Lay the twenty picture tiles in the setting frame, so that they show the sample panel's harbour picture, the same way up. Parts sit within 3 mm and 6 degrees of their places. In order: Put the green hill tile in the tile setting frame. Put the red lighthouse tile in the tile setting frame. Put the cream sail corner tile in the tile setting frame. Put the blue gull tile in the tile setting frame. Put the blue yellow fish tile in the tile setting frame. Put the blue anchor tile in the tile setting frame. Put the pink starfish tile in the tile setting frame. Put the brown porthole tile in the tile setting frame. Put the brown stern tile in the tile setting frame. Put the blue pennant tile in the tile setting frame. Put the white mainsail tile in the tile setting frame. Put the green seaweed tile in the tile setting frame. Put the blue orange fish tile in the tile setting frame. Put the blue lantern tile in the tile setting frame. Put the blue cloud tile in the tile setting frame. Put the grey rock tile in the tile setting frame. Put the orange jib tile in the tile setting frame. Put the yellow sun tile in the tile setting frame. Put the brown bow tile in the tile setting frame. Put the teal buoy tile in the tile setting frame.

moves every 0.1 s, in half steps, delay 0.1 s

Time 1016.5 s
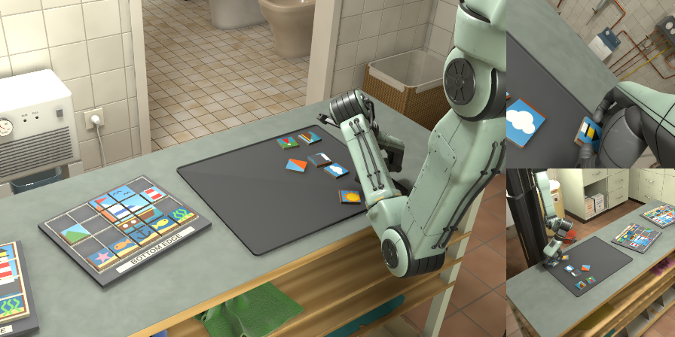C534 R584714554508599489580500560024t522526629i523586631m508552584r487548575e582692464

R458478495500466500500m500500496r500500497
R449486495500464500500
R444492495500464500500m500500496r500501497
R441496495500464503500
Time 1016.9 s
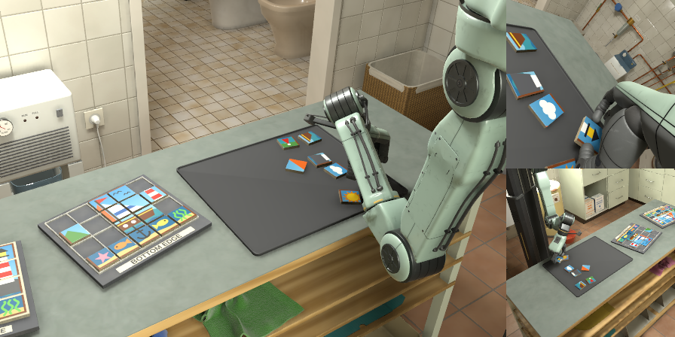C534 R574710553512599492562499579024t522526629i523586631m508552580r487549571e582692462

R441500495500462503500t501509498m500501497r500501497
R441500495500462500500
R441500495500464500500m500502499r499501498
R441500495500464503500
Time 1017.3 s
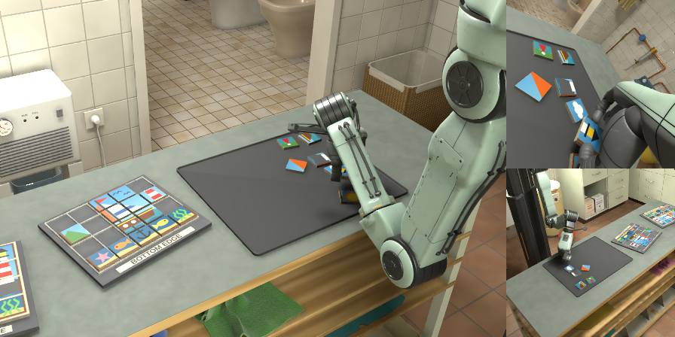C534 R561710552514599495536499593025t522526629i523586631m508553577r487550568e581693459

R441500495500464503500
R441500495500464500500m500500499r500501500
R444500495500464500500
R442500496500462503500
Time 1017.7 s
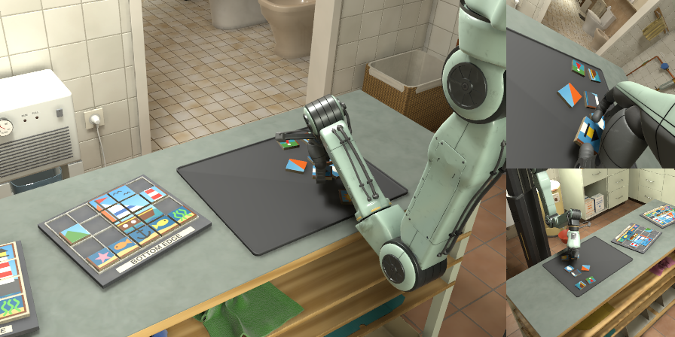C534 R548710551515599499509500600025t522526629i523586631m508554576r486551568e581693457

R441500495500462503500
R442500493500464503500
R441500495500464503500
R441500495499462501500
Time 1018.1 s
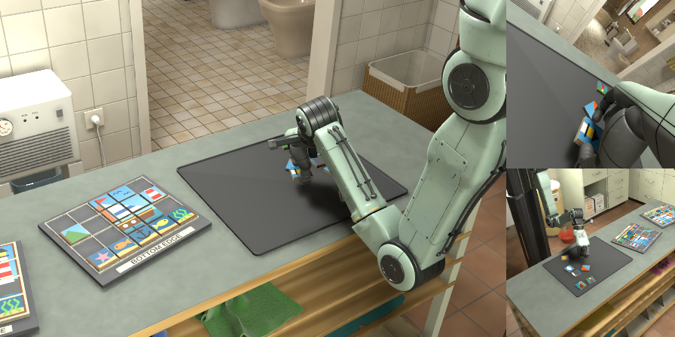C534 R535710550514599503480500598025t522526629i523586631m508554575r486551568e580693457

R444500495500462500500
R444498495501464501500
R442498496500464503500
R441500495499464501500
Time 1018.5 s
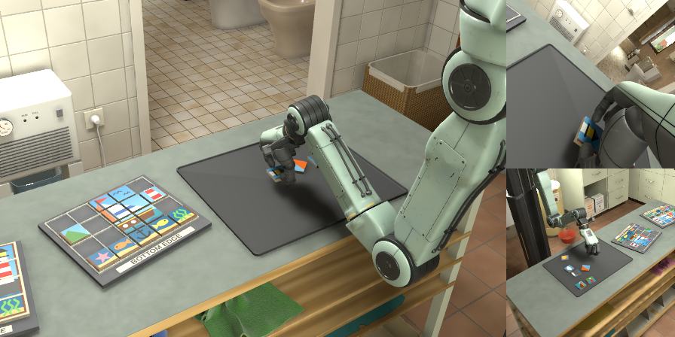C534 R521710550513599507453500588025t522526629i523586631m508554575r486551568e578693459

R441500495499464501500
R442500496501464501500
R444498495501462501500
R444498495499462501500
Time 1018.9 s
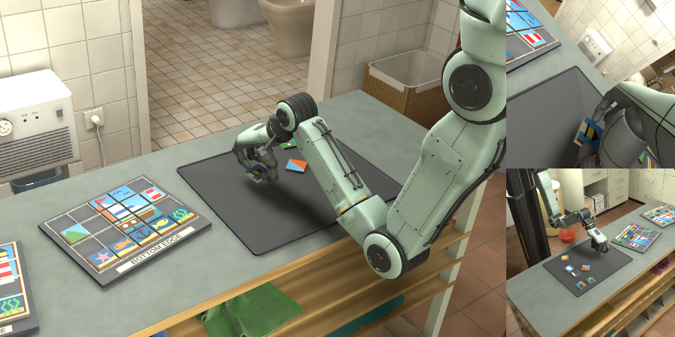C534 R508710549511599510430500572025t522526629i523586631m508554575r486551568e574691463

R442500496499464501500
R442500496500464503500
R444500495500464503500
R444498495499464501500
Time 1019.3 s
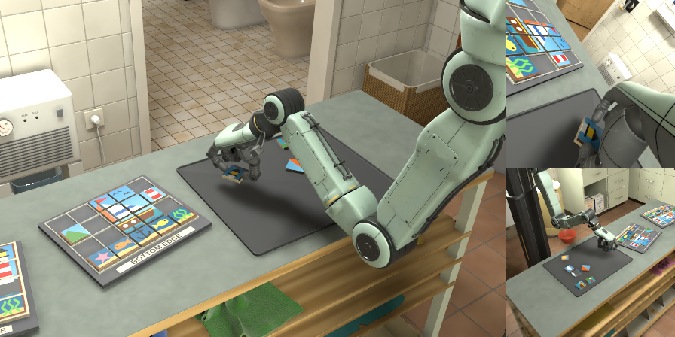C534 R495710548507599512413500549025t522526629i523586631m508554575r486551568e569689469

R444500495500464500500
R442500496501462501500
R442498496499462501500
R442498496499464501500
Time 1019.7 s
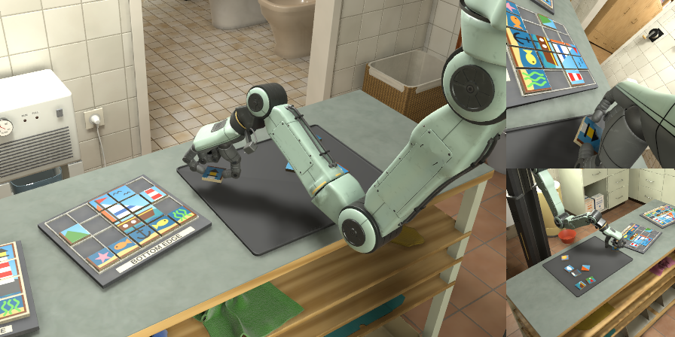C534 R482710547503599514402500522025t522526629i523586631m508554575r486551568e563686475

R442500496500464503500
R442500496501464501500
R442498496500464500500
R442498496499464501500
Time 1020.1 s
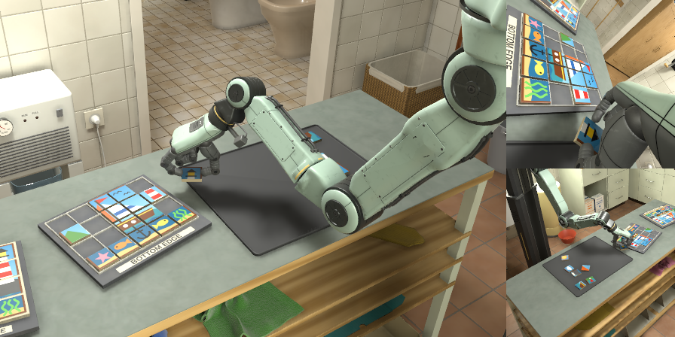C534 R469710546499599514400500494025t522526629i523586631m508554575r486551568e555680483

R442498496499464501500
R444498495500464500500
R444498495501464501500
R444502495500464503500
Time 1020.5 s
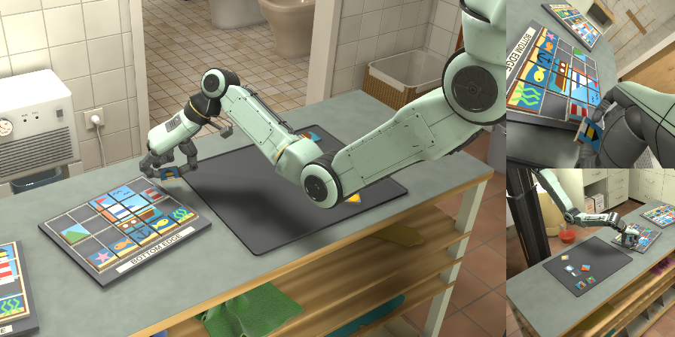C534 R455710545496599513406500466025t522526629i523586631m508554575r486551568e544671491

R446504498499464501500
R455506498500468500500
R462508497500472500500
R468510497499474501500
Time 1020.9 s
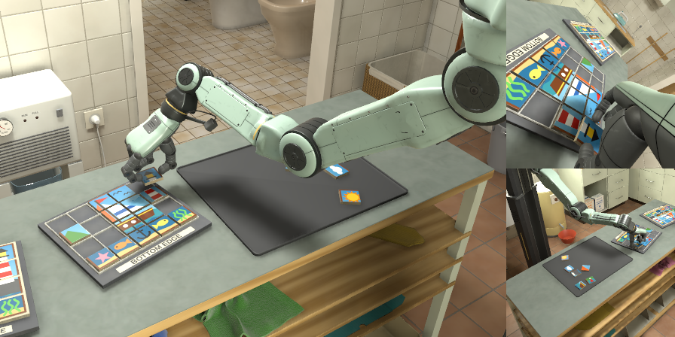C534 R444711544493599511418500443025t522526629i523586631m508554575r486551568e533659499

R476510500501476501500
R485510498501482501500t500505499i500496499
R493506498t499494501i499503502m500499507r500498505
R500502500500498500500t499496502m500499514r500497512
